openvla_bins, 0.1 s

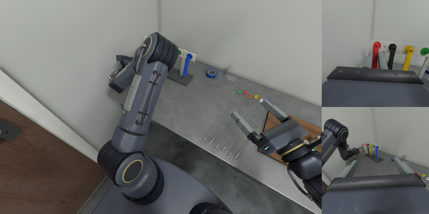R 271 9 427, -39 -72 58, 92 -29 26, 110. L -100 -289 744, 43 -82 37, 90 35 -27, 16. Camera 579, 0 -57 -82

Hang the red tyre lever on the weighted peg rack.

128 128 128 128 128 128 255 128 127 128 128 128 128 1
